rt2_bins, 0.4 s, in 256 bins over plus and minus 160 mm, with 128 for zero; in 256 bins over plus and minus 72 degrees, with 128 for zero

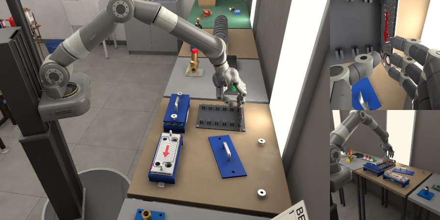R 815 -167 975, 36 -15 -92, 85 -36 39, 14, tips 0 -19 176, 30 18 178, 0 18 178, -30 18 178. Base. Camera 329 -1085 1647, 14 81 -58, 98 -21 -5

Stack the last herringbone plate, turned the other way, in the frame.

0 157 144 128 124 121 129 232 128 128 128 128 128 128 128 128 128 128 128 128 128 128 128
